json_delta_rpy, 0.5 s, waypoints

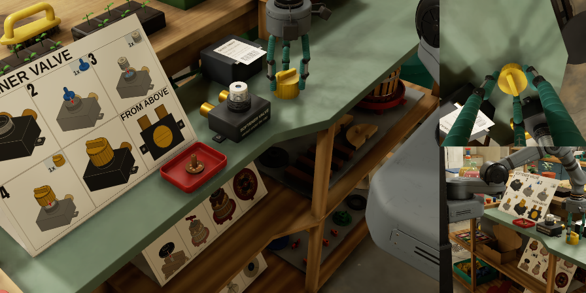R 579 -244 35, -1 0 -100, -98 -18 1, 63. Base. Camera -39 615 712, 55 -54 -64, -74 -67 -6

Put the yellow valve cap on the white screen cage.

{"arm": {"position": {"x": 1.3, "y": 28.3, "z": 60.0}, "rotation": {"roll": 0.0, "pitch": -0.3, "yaw": 6.1}, "grip": 0.42}, "base": {"forward": 0.0, "left": -0.2, "turn_left": 0.0}}
